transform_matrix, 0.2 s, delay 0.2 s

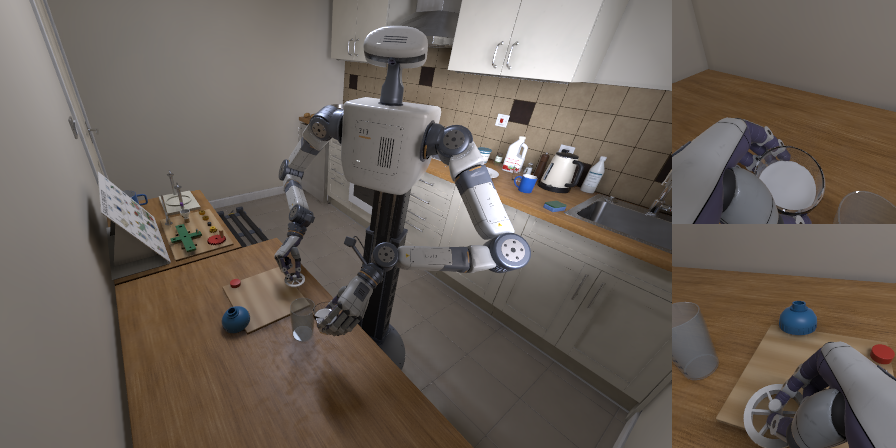R 385 -147 931, 26 56 -78, 91 -42 0, 1, tips 15 35 124, 16 59 125, 6 44 65, -10 41 58, -21 41 52. L 543 79 1006, 30 -55 -78, -93 -33 -12, 55, tips 15 -11 125, 21 -81 125, 4 -81 125, -12 -77 122, -28 -77 109. Camera 1038 363 1620, -76 -41 -50, -50 86 5
right matrix: 0.330 0.907 0.262 0.385 0.712 -0.421 0.562 -0.147 0.620 0.001 -0.784 0.931; gripper: 0.001; thumb: 0.015 0.035 0.124; index: 0.016 0.059 0.125; middle: 0.006 0.044 0.065; ring: -0.010 0.041 0.058; little: -0.021 0.041 0.052
left matrix: 0.195 -0.935 0.297 0.543 -0.768 -0.334 -0.546 0.079 0.610 -0.122 -0.783 1.006; gripper: 0.055; thumb: 0.015 -0.011 0.125; index: 0.021 -0.081 0.125; middle: 0.004 -0.081 0.125; ring: -0.012 -0.077 0.122; little: -0.028 -0.077 0.109

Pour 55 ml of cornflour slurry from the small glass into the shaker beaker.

right matrix: 0.330 0.907 0.262 0.384 0.711 -0.421 0.563 -0.147 0.621 0.001 -0.784 0.931; gripper: 0.000; thumb: 0.016 0.042 0.122; index: 0.017 0.053 0.123; middle: 0.006 0.044 0.066; ring: -0.010 0.041 0.059
left matrix: 0.121 -0.961 0.248 0.537 -0.812 -0.239 -0.532 0.050 0.571 -0.137 -0.810 1.020; gripper: 0.040; thumb: 0.016 -0.025 0.123; index: 0.021 -0.073 0.125; middle: 0.004 -0.077 0.124; ring: -0.012 -0.076 0.122
